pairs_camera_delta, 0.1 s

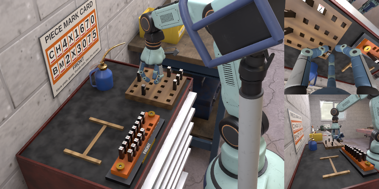R 43 -65 1362, 1 79 61, -39 56 -73, 21, tips 0 -18 146, 17 10 147, -16 9 147. Base. Camera 933, -2 -77 -64

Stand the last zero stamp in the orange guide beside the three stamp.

position x=+9 y=-35 z=+43 rotation rx=+1.2 ry=+0.2 rz=-0.3 grip=-1 thumb thumb_x=+0 thumb_y=+0 thumb_z=+0 index index_x=+0 index_y=+0 index_z=+0 middle middle_x=+0 middle_y=+0 middle_z=+0
